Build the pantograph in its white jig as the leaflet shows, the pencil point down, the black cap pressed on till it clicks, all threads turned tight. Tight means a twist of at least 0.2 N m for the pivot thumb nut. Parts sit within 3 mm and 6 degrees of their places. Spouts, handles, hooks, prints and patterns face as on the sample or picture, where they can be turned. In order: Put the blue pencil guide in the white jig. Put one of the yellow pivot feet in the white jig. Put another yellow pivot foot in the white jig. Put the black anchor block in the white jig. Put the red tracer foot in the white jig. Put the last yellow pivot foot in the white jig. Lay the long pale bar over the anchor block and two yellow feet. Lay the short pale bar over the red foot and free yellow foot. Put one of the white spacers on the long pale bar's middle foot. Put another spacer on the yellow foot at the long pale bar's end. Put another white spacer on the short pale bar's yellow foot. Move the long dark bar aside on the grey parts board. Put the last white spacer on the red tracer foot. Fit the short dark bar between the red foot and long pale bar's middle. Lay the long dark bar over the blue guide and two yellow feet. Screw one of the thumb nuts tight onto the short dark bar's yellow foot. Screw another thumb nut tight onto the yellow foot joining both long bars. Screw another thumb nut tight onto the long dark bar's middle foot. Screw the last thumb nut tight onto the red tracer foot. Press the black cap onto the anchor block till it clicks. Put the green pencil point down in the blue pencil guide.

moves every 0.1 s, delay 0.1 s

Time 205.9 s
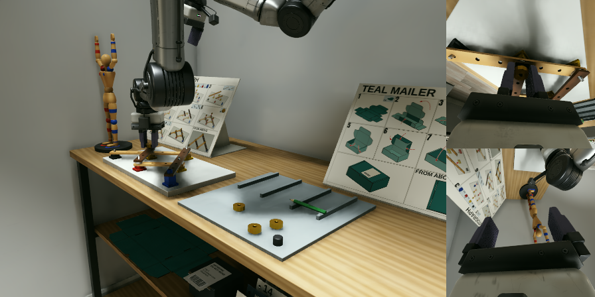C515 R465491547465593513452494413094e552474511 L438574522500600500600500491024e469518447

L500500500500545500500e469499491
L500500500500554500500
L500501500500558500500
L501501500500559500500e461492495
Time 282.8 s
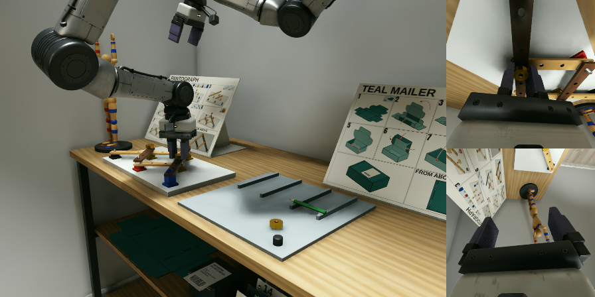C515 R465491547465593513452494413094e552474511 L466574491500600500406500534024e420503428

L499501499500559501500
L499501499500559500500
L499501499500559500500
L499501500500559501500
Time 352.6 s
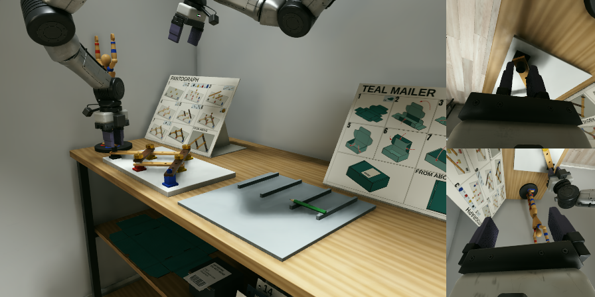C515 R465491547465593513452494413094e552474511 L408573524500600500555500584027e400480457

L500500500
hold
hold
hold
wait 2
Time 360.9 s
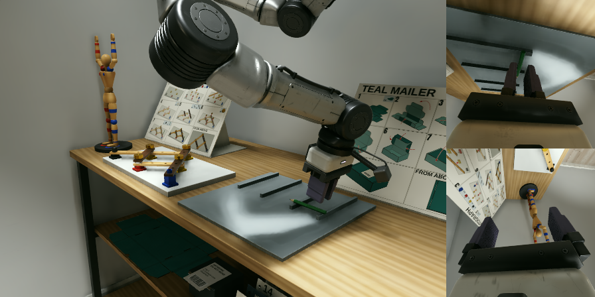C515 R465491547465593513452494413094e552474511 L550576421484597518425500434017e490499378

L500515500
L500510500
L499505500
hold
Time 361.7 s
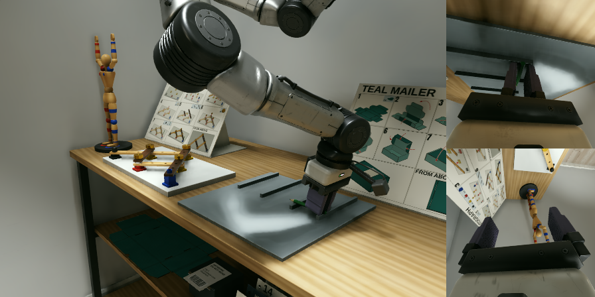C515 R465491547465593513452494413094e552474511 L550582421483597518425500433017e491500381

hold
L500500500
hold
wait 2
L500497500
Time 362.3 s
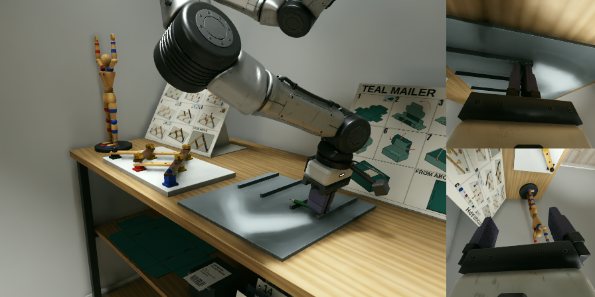C515 R465491547465593513452494413094e552474511 L550582421483597518425500434007e492500381

L500493500
L500486499
L500479500e495496492
L500471500e495494489
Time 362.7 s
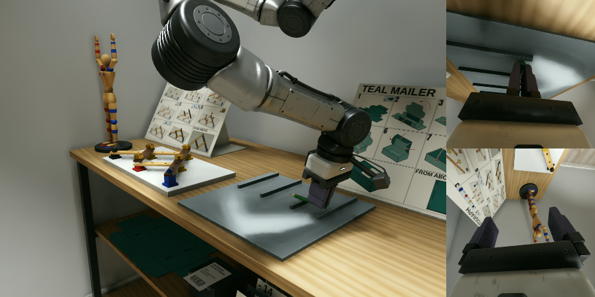C515 R465491547465593513452494413094e552474511 L550577421484597518425500434007e491499379

L500466500e496491487
L499464501500500500500
L495466503498501499500
L487471507495502496500
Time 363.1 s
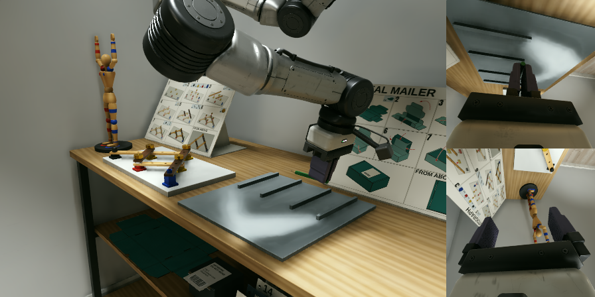C515 R465491547465593513452494413094e552474511 L550563421484597518425500434007e489496374

L479477511491504493500
L468486516486506490500e472505502
L461492521482507488500e467511510
L455495525480508487500e466516517
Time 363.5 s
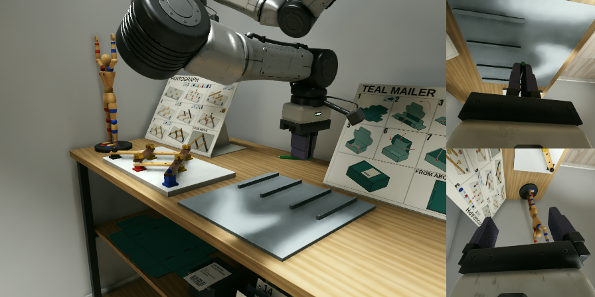C515 R465491547465593513452494413094e552474511 L539554426498600502421499439007e481495371

L452497526478508486500e468518524
L450497525476509486500
L450496525475509486500
L451495525475509487500e474522541
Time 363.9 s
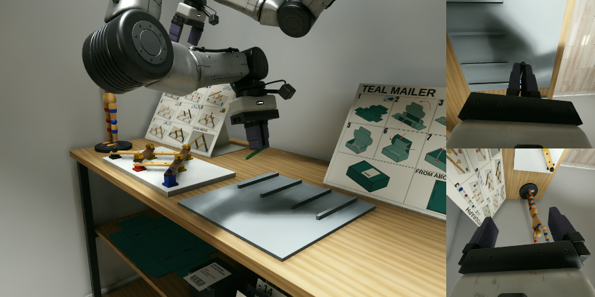C515 R465491547465593513452494413094e552474511 L517552436517594469413499450007e467502380

L452495525475509488500e459521552
L454495524477509490500e439513564
L456495522478508492500e432502567
L455495522477508493500e436493567
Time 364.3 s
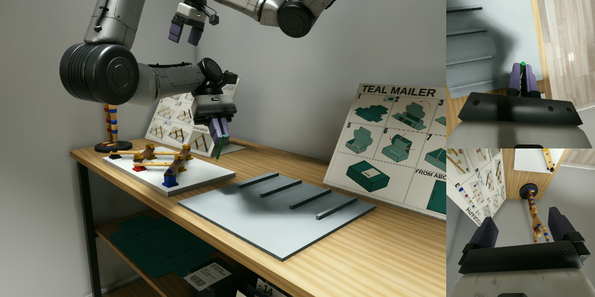C515 R465491547465593513452494413094e552474511 L496550446526574437407500463007e448510401

L452494523475508492500e441485569
L452495525475508493500e449478568
L455497524476507494500e461476564
L463500519480506496500e474478554
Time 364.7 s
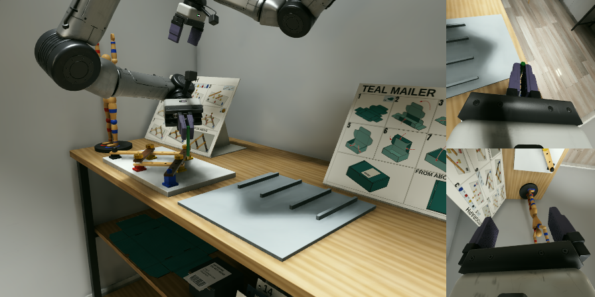C515 R464491547465593513452494413094e552474511 L475548456523544413403500474007e422504429

L472502514486504497500e485483540
L483503509491503498500e492489527
L492505504e497495516
L498504501499501500500e499498507
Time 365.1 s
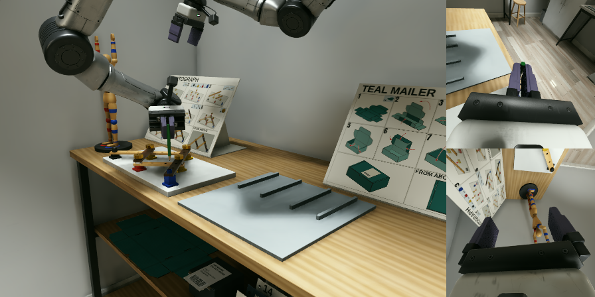C515 R464491547465593513452494413094e552474511 L465549461520525405402500480007e413497448

hold
hold
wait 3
L500502500
L500504500e500498505
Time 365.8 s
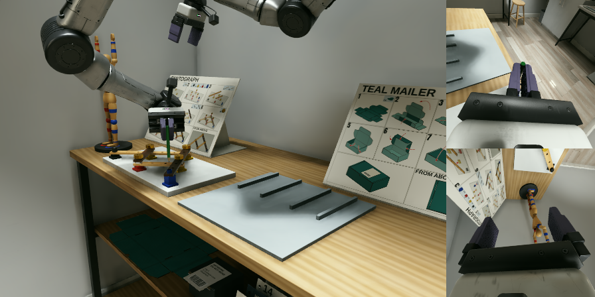C515 R465491547465593513452494413094e552474511 L464550461519525405402500480007e413496449

L500507500e500498508
L500510500e501499508
L500510499e502500507
L500509500500500500500e502500506
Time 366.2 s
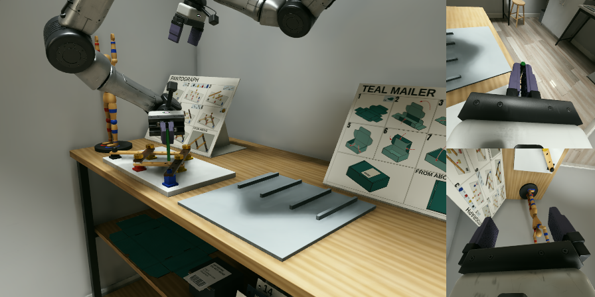C515 R465491547465593513452494413094e552474511 L464553461519525405402500480007e413496452

L500508501e503500506
L500509500e503500507
L500511500e503499509
L500514500e505500512
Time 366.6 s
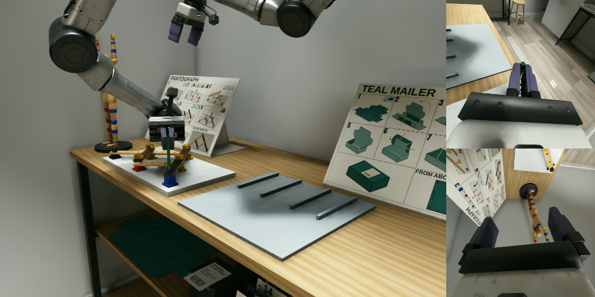C515 R465491547465593513452494413094e552474511 L464556461519525405402500480007e414496455

L500516500e506500513
L500516499e506501512
L500514499e506502507
L500511499
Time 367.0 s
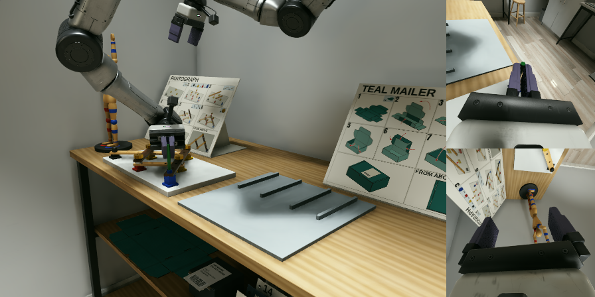C515 R465491547465593513452494413094e552474511 L464562461519524405402500480007e416496460

L500508499
hold
L500502499
hold
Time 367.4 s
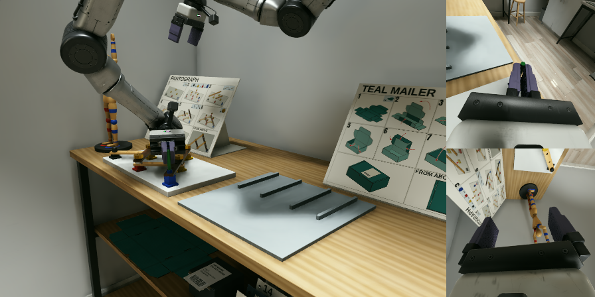C515 R464491547465593513452494413094e552474511 L464565461519524405402500480007e418497461

hold
L500502499500500500510
hold
hold
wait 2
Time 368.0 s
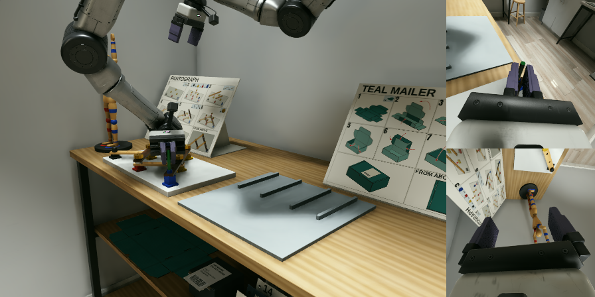C515 R465491547465593513452494413094e552474511 L464566461519524405402500480017e418497461

hold
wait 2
L500499502
L499499505
L498497510
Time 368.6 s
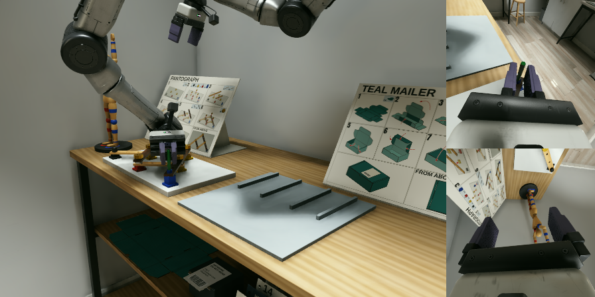C515 R465491547465593513452494413094e552474511 L464566461519524405402500480017e418497461

L498495514
L497490517e497493513
L497484519500500500540e493487518
L496476519500500501540e489481519
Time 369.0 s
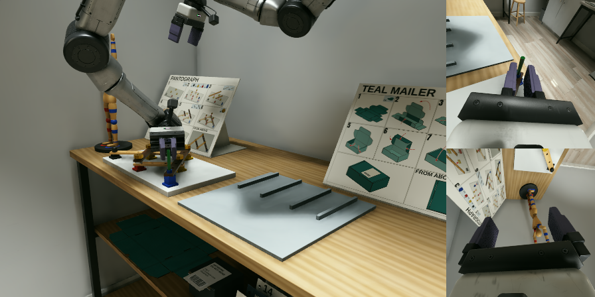C515 R465491547465593513452494413094e552474511 L463563467519524405402500480017e418495464

L497471516500500500540e486479515
L498467514500500500540e485479511
L498465512500500500540e484478511
L498469510500500500540e486480509
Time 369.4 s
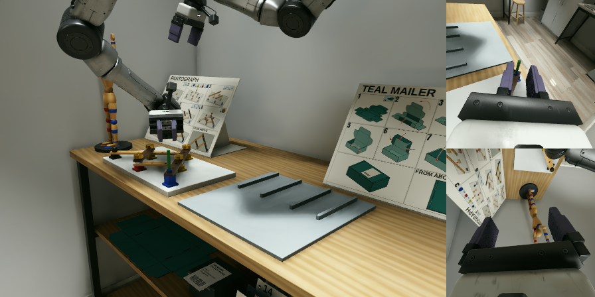C515 R465491547465593513452494413094e552474511 L462551474519525405402500480030e412487471

L499475508499500500540
L500483505499500500540
L500490503500500500537
hold
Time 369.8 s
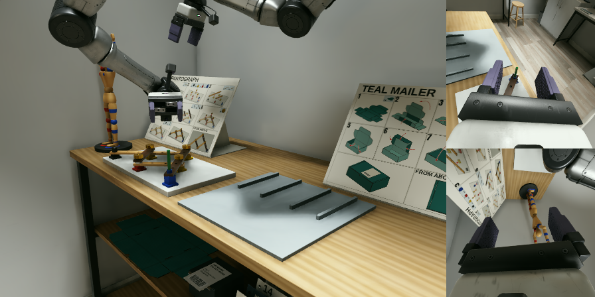C515 R465491547465593513452494413094e552474511 L461540477519524405402499480066e407480473

L500499500
L500500500
hold
L500500500
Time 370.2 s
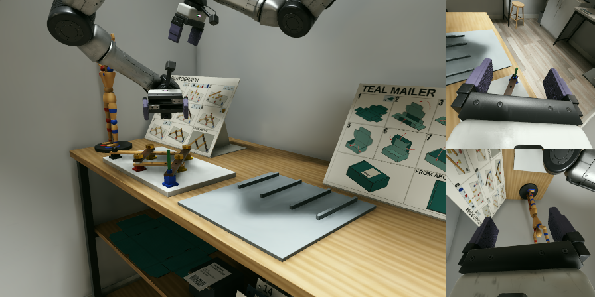C515 R465491547465593513452494413094e552474511 L461539478519525405402500480094e407480473

hold
hold
hold
hold
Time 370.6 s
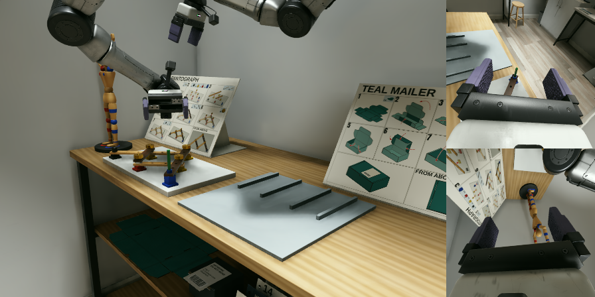C515 R465491547465593513452494413094e552474511 L461539478519525405402500480094e407480473

hold
hold
hold
hold
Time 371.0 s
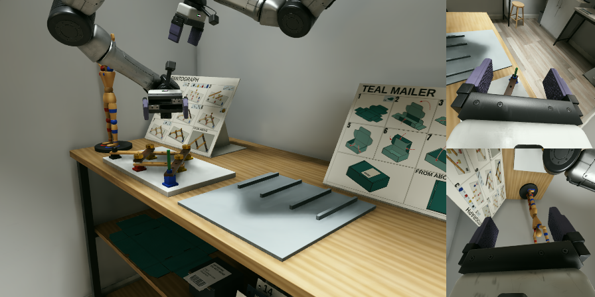C515 R465491547465593513452494413094e552474511 L461539478519525405402500480094e407480473

done
